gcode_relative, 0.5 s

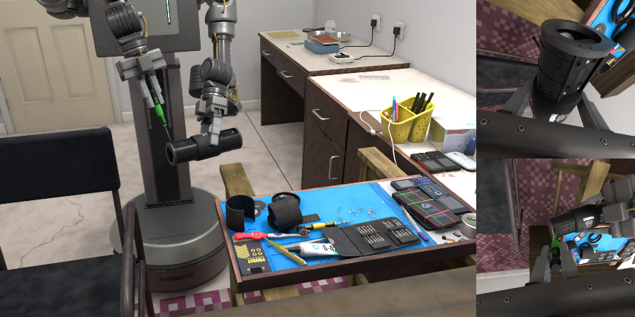R 572 13 255, 27 26 -93, -38 91 14, 16. L 573 141 122, 60 -22 -77, 79 31 53, 69. Camera 1620 47 611, -88 15 -46, 18 98 -3

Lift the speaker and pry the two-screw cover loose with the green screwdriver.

T1 G91 G1 X-10.9 Y1.4 Z-4.2 A-1.9 B-5.2 C-0.4 S0.0
T2 G91 G1 X0.0 Y0.0 Z0.0 A0.0 B0.0 C0.0 S49.8
